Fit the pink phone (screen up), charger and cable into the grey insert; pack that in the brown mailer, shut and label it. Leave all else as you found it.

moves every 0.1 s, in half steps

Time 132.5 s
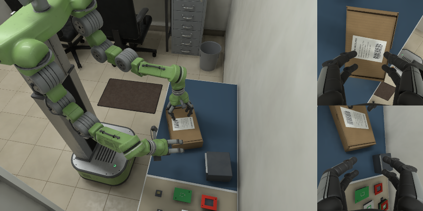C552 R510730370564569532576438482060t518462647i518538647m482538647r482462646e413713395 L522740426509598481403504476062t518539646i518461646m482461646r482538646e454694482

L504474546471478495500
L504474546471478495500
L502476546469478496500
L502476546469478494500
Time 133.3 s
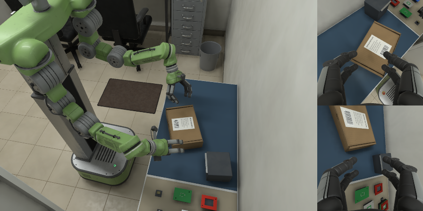C552 R510730370564570532576438482060t518462647i518538647m482538647r482462646e413713394 L524729445529580447417494445061t519538647i518462647m482462647r482538646e438705503

L500480534477482495500
L501484526481486496500
L500490518488492497500
hold
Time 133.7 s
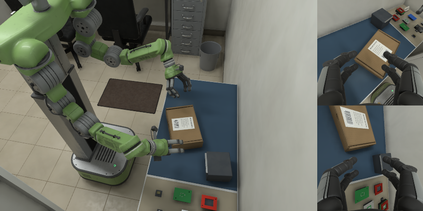C552 R510730370564570532576438482060t518462647i518538647m482538647r482462646e413713394 L524726450537571440422488438061t519538647i518462647m482462647r482538646e432708507

hold
hold
hold
hold
L496500502
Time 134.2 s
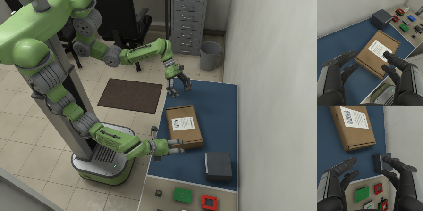C552 R511730370564570532576438482060t518462647i518538647m482538647r482462646e413713395 L524726450537571440422488438061t519538647i518462647m482462647r482538646e432708507

hold
hold
hold
hold
